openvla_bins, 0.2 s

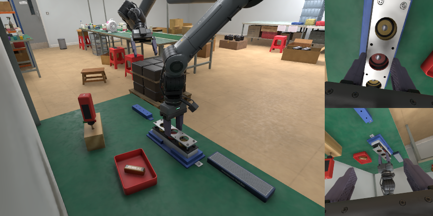R -83 -275 953, 22 96 -19, 95 -17 26, 94. L 44 87 759, 3 88 47, -79 31 -53, 49. Base. Camera 515, -2 -88 -47

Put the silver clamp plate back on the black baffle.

128 128 128 128 128 128 255 129 130 130 128 128 128 106 128 128 128
